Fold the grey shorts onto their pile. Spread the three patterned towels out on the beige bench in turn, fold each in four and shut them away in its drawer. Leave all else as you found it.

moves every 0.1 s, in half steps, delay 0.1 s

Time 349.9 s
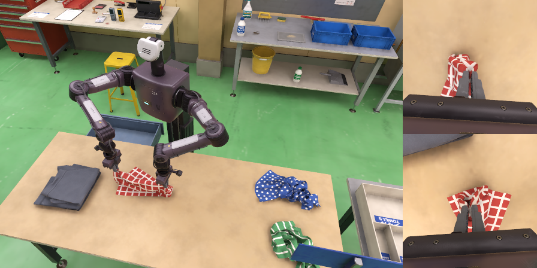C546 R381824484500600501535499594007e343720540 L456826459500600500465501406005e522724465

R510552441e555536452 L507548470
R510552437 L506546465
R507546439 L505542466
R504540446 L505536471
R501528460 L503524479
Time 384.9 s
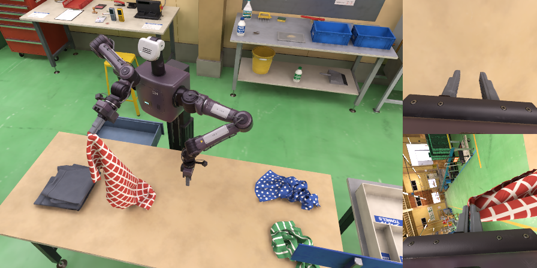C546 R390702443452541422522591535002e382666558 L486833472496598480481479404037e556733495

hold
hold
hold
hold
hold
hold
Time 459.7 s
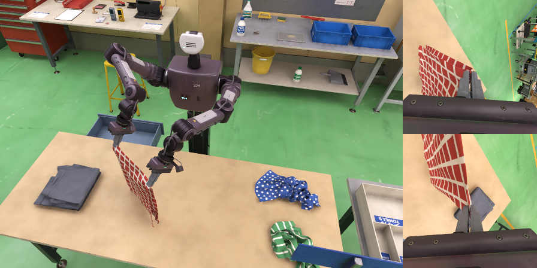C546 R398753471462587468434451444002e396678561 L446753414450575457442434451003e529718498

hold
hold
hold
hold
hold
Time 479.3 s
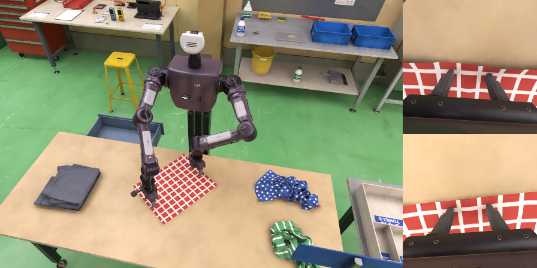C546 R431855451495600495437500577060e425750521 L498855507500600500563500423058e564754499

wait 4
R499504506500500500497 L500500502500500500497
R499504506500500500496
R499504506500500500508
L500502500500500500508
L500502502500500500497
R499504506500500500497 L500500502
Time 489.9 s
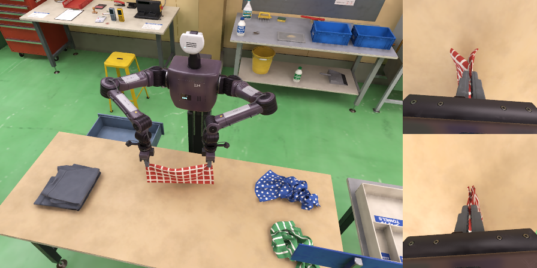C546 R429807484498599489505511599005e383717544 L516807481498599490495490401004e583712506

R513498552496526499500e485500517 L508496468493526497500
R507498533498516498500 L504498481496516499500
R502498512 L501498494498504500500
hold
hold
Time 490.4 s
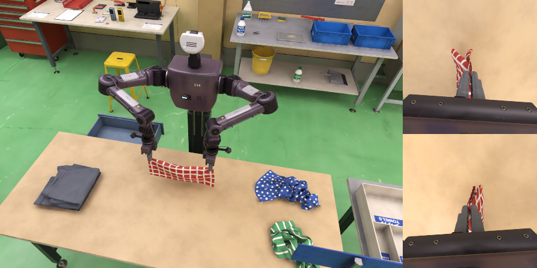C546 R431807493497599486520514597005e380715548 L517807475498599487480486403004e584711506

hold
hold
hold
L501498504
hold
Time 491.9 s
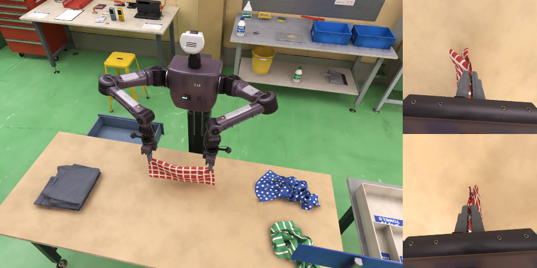C546 R431807493497599486520514597005e380715548 L517807475498599486480486403004e584711506

hold
hold
hold
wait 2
B498497500
B495491500
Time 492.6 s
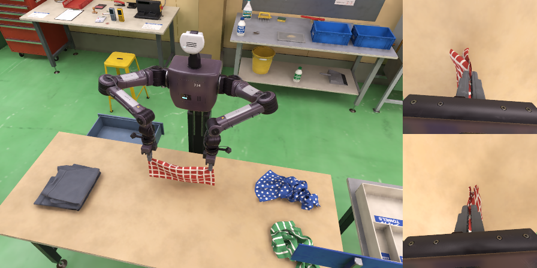C546 R431807493497599486520514597005e380715548 L517807475498599486480486403004e584711506

L499496504 B491485500
B488480500
B484474500
B481469500
R498500502 B479464501
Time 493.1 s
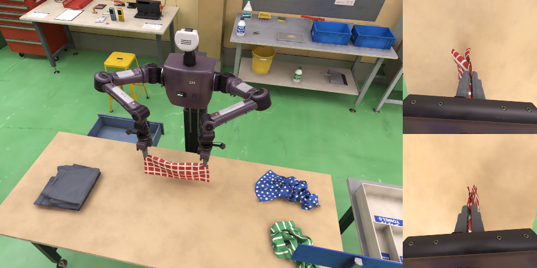C546 R422807501497599486519514597005e372715555 L508807484497599487480486403004e576711514

B476460501
B474456500
B471452500
B469449500
B468446501
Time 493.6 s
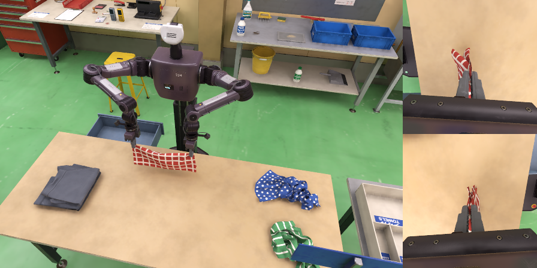C546 R399807522497599486519514597005e347716578 L485807505498599487480486403004e552711537

B467443500
B465441500
B464440501
B464440501
B464439500
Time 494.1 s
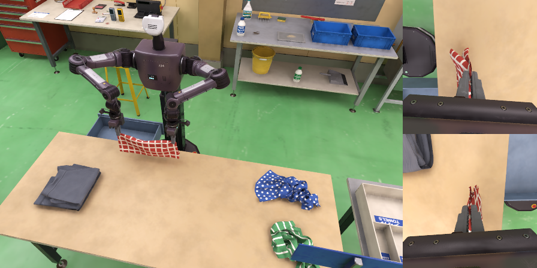C546 R374807545497599486519514597005e325716598 L459807528498599486481486403004e529711557

B463439500
B464440501
B465442501
B466443500
B468445500
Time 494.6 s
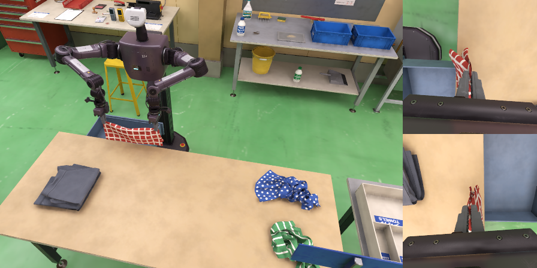C546 R345807571497599486519514597005e296716624 L431807555498599486481486403004e501711584

B470449500
B471452501
B473456501
B476460500
B479464500
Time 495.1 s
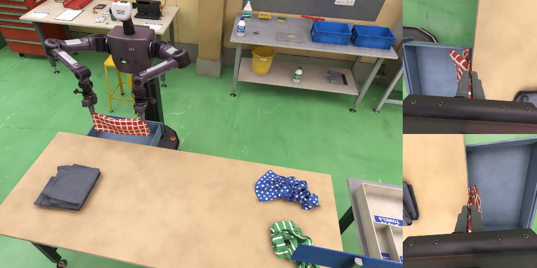C546 R321807593497599486519514597005e272716645 L407807576498599486481486403004e476711606

B482469500
B485475500
B488480500
B491485501
B494491501
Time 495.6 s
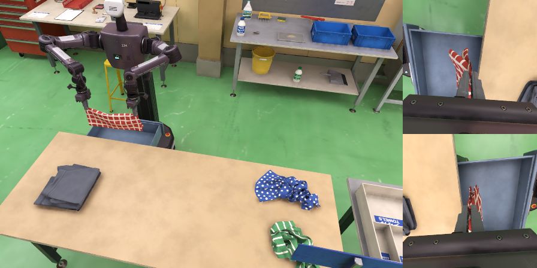C546 R309807604497599486519514597005e258716658 L395807587498599486481486403004e462711618

hold
hold
hold
hold
hold
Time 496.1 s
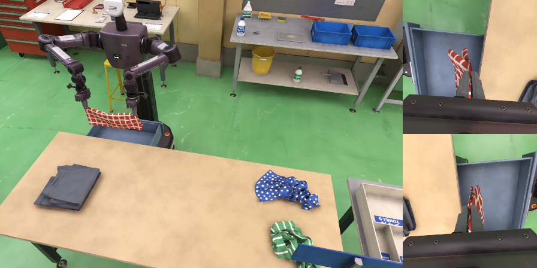C546 R308807605497599486519514597005e256716660 L394807588498599487481486403004e461711620

hold
hold
hold
hold
hold
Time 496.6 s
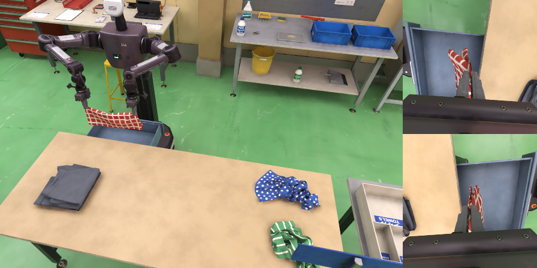C546 R308807605497599486519514597005e256716660 L394807589498599486481486403004e461711620

hold
hold
hold
hold
hold
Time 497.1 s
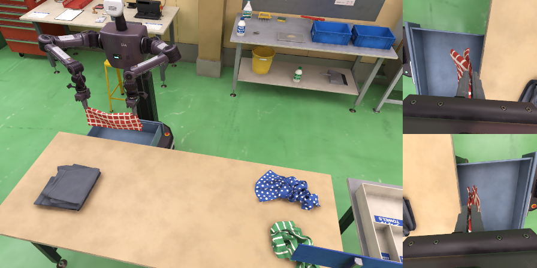C546 R308807605497599486519514597005e256716660 L394807589498599486481486403004e461711620

hold
hold
hold
hold
hold
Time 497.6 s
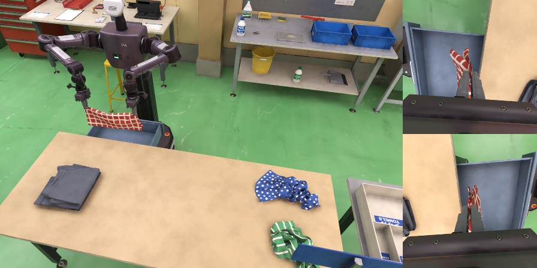C546 R308807605497599486519514597005e256716660 L394807589498599486481486403004e461711620

hold
hold
hold
hold
R495532497494500501500 L495534495494500501500
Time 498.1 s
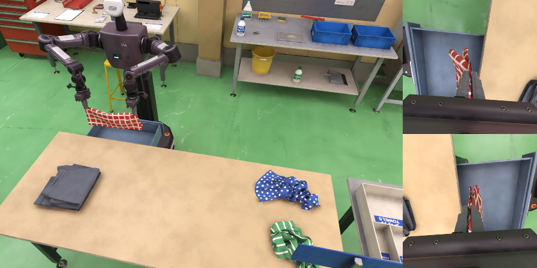C546 R308807605497599486519514597005e256716660 L394807589498599486481486403004e461711620

R488568492488502502500 L488568490486500503500
R487580488484502503500 L487580486484502503500
R487576488484502503500 L487578484484502503500
R489574488484502503500e501536494 L491574484484500503500e480538483
R491574485484500501500e504534489 L493574485484500503500
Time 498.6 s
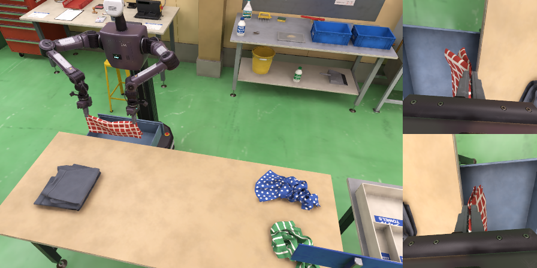C546 R305826602495597475519525595005e255724659 L391825585495597475481475405004e457720616

R494572481482500504500 L492574481483502505500e492558489
R493574477480500504500 L493576477483502505500e499568494
R495576474480500504500 L497576472480500504500e491564496
R497572472480500504500e509558494 L495574473480500504500e492568500
R497566476482500502500e507562503 L496566478482500503500e492562502
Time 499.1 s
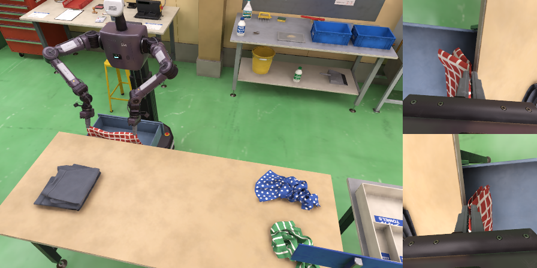C546 R303847595491591460518541589005e258735656 L389847578492591459482459411004e454734614

R497558484482500502500e509552502 L499556484482500503500e495554505
R498546490486500503500e509544502 L498546490486500503500e500548508
R501538496492500502500e505538505 L500540498493500504500
R502532498494500501500e507532503 L500532500495500503500
R500530502494498501500e510524498 L500530502494500501500
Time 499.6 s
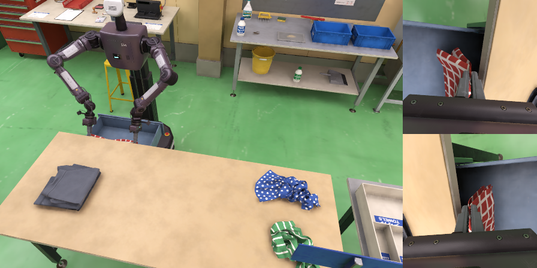C546 R302862592489586449518552584005e260750657 L388862574490585449483448416004e453749616

R503528516 L503530514e500528508
R506530531e502526510 L508530531e511534514
R511528545e496532521 L511528545e511528514
R511528553 L511528553e511528516
R510530551504500499500 L510530551504500499500e512530518
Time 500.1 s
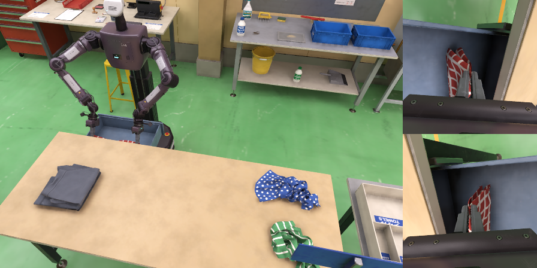C546 R304871600490585448517553583005e259756660 L390871583490585448483447417004e455757619

R509532547508500498500 L509532547508500498500e507526515
R511532543508500498500 L509532543508500498500e500520508
R509534543508500498500 L509532543508500498500e495518505
R508532541510500498500e503524514 L509532543510500498500
R508530541510500498500e500528520 L508532541510500498500
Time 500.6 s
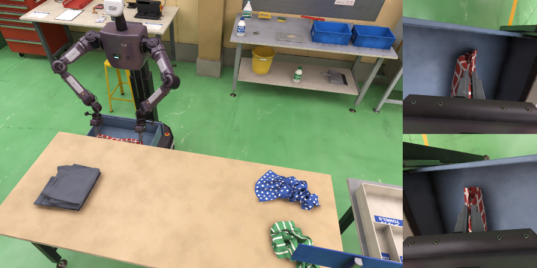C546 R307880612491589455518546587005e260762662 L392880595491589455483454413004e455763622

R508530539510500498500 L509530537510500498500
R507530535510500498500 L509530535510500498500
R507532533510500498500 L507532533510500498500
R507532533510500498500 L507532533510500498500
R506532531510500498500 L506532531510500498500
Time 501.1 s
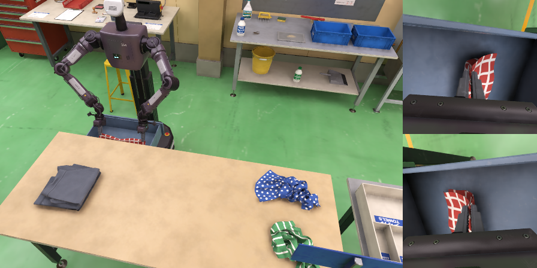C546 R309889622493593464518537591005e262767664 L394889604493593463482463409004e454768624

R505528527510500498500 L505528527510500498500
R503516518 L503516516
R501504506 L501504506
hold
hold
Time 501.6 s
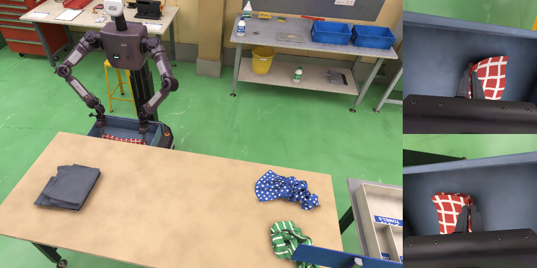C546 R309894625493594468519533593005e264770665 L395893608494594468481467407004e453770625

hold
hold
R500498500 L500500500
R500498498 L500500498
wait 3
R502510510504500499500 L502508510504500499500
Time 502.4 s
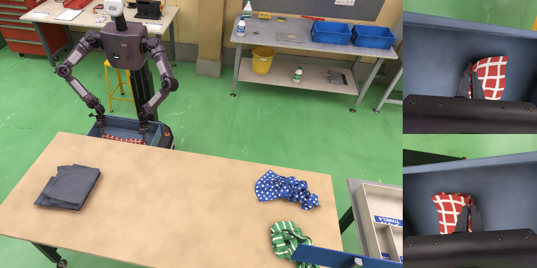C546 R309893625493594468519533593005e264770664 L395894607494594468481467407004e453770625

R503520518506500499500 L503520518506500499500
R504524520508500498500 L506524519508500498500
R504524520508500498500 L505524517508500498500e484510501
R505524517507502496500 L504524520508500498500
R504522520506500499500 L503522518506500499500
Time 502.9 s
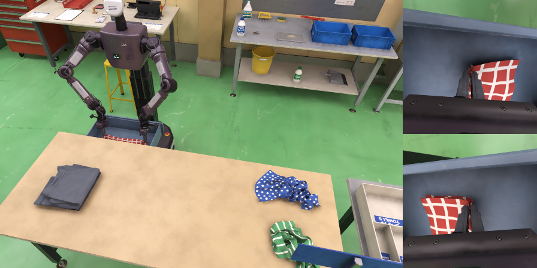C546 R310899629495596474519527594005e266772665 L396899612495596474481473406004e450772626

R502512512504500499500 L504514511504500499500
R501504506
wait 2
R500498502500500500510 L500498502500500500504
R500498502500500500507 L500498502500500500508
R500498502502500500500 L500500502502500500500
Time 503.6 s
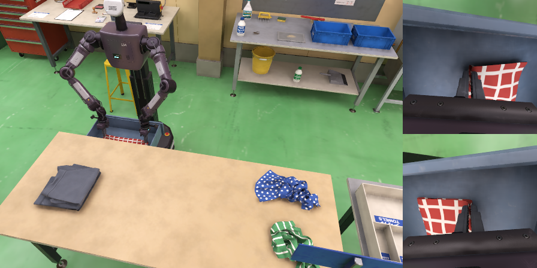C546 R311902631495597476520524595005e267774665 L396902614495597476481476405004e449774626

R500500502502500500513 L500500502502500500514
R500500502
R501498506502500500508 L501498504502500500511
R502496510508500498500 L502496510508500498500
R505494513514500497511 L503494514514500497505
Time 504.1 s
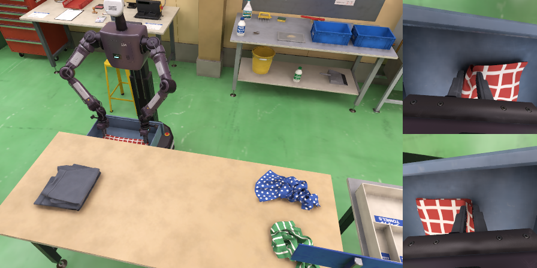C546 R311902632496598479520522596023e267774665 L396902614496598479481478404023e449774626

R505490515516500497500 L503490516516500497500
R503486516516500497500 L503486516514500497500
R502480512512500498500e498488488 L505482513512500498500
R502476508508500498504 L504476509508500498504
R499470506506500499500 L501468506506500499500
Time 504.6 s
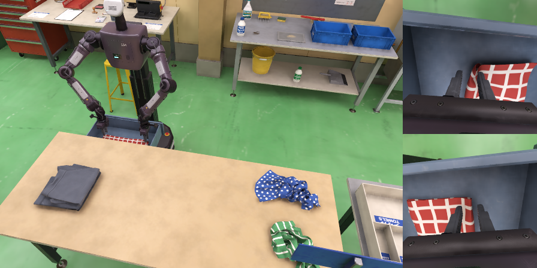C546 R312899635498600491520510597028e267772663 L397899618498600490480490402028e450773625

R501460504506500499500 L501462504506500499500
R500452502 L500452502504500499500e510472488
R500444498502500500503 L500442498
R499430494 L499430494
R498418492 L498420492500500500504
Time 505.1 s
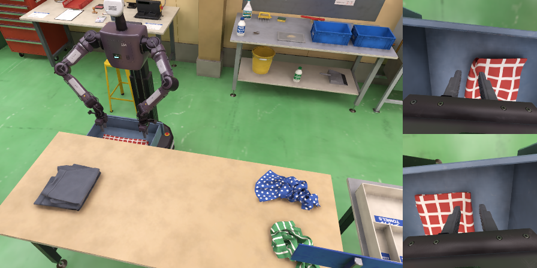C546 R311885635499600495520505598035e260764664 L397885618499600494480494402032e456764623

R498408488e475454499 L498408488
R498408488e479452496 L497406486
R498440492 L498442492
R500480498 L500482500
L500498502
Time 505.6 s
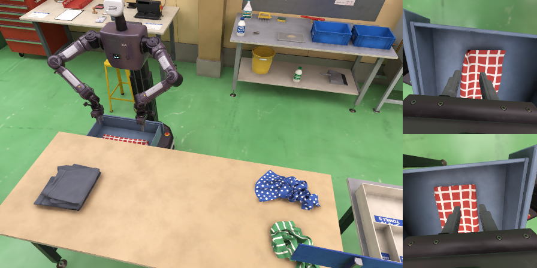C546 R311865633499600495520505598035e255755665 L397865615499600494480494402036e461755622

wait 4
L500500502
R500500502
L500500502
hold
hold
R498462502500502500500 L513464502
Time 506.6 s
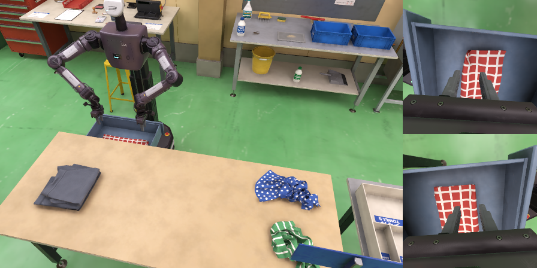C546 R311866632499600495520505598035e255755665 L397866615499600494480494402036e461755622

R495426503500506500500 L525428501e530458506
R493416504498508500500 L531418502
R491422506500508500500 L534424506
R489428504500508500500 L535428503
R488436502500508500500 L535432503
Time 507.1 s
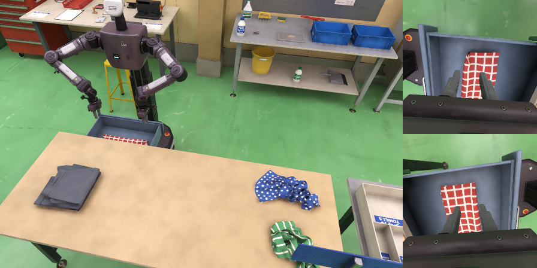C546 R309847633499600495526505596035e250746670 L404847615498600494480494402036e473744626

R488442502500514500500 L538438505502506498500
R486442501500520500500 L540440506502510498500
R484446501500522500500e490470510 L544442508500510498500
R482450500500522498500e490464512 L546446507500512500500
R479454498500522498500e491464514 L547450509500512500500
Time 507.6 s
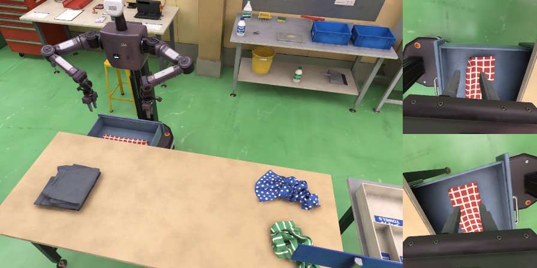C546 R305832633499600494540506592035e247740673 L414832616499600494475494403036e482737635

R479458496500522498500e494462511 L549452511500510498500
R475462495502522500500e494468509 L551454510500512498500
R476466494502520500500e494482511 L549460511500510500500
R485480497500514500500e495492507 L530478508500506500500
Re500498500 L509492504
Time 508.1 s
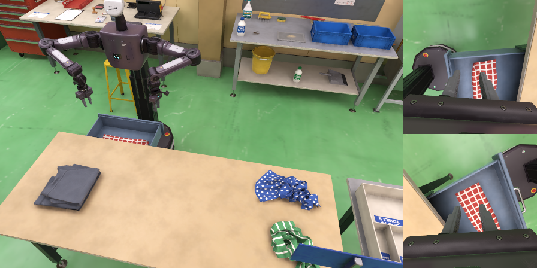C546 R299821631499600495558505581035e244732678 L427819618498600494464494407036e493732652

hold
hold
hold
hold
hold
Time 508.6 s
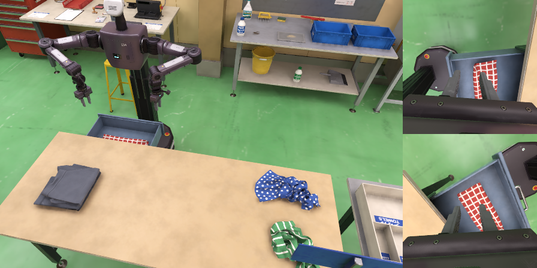C546 R298821631499600495560505580035e244731678 L428818618499600494463494407036e494732653

R499498504
hold
hold
hold
B501502500
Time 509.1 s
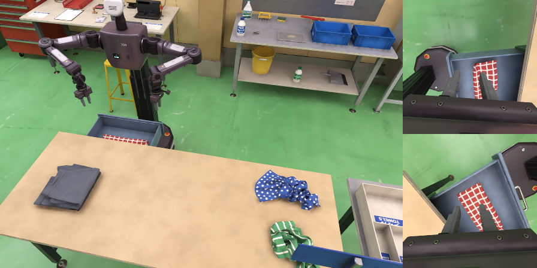C546 R298821631499600495560505580035e244731678 L428818619499600494463494407036e494732653

B503508501
B506516503
B510524504
B513531505
B516539506
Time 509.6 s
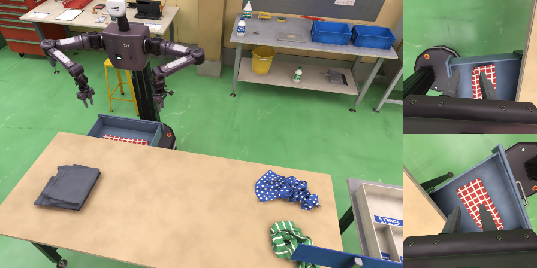C546 R308821625499600495559505581035e254731670 L438818613499600494464494407036e503732648

B518545507
B520550508
B521554508
B523558509
B524560509
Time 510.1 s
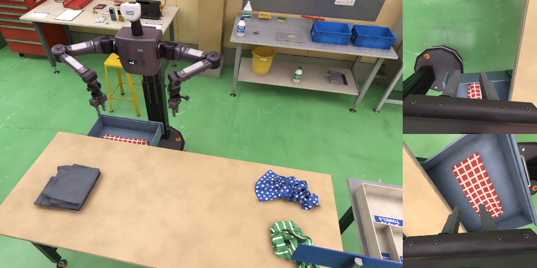C546 R333821608499600495557505582035e274731655 L464818601499600494467494406036e525732639

B525562510
B525563510
B525562510
B524561509
B523558509
